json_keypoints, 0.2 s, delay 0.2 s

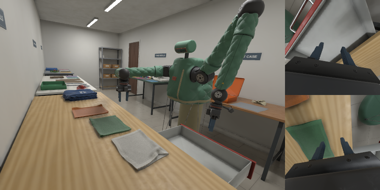R 763 0 963, 0 0 -100, -100 0 0, 50. L 440 561 898, 19 4 -98, 83 53 19, 57. Base. Camera 1214 943 1264, -54 -81 -24, -84 55 6
{"right": {"points": [762.1, 0.3, 1082.7, 797.8, 0.2, 962.9, 727.4, 0.4, 962.6]}, "left": {"points": [417.1, 555.9, 1015.8, 472.2, 581.3, 905.4, 408.6, 540.7, 891.0]}, "base": [0.0, 0.0, 0.000]}

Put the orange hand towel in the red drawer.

{"right": {"points": [761.3, 1.2, 1083.7, 797.0, 1.1, 963.8, 726.6, 1.2, 963.5]}, "left": {"points": [434.1, 550.4, 1023.3, 484.0, 578.0, 910.9, 423.4, 532.2, 899.0]}, "base": [0.0, 0.0, -0.001]}
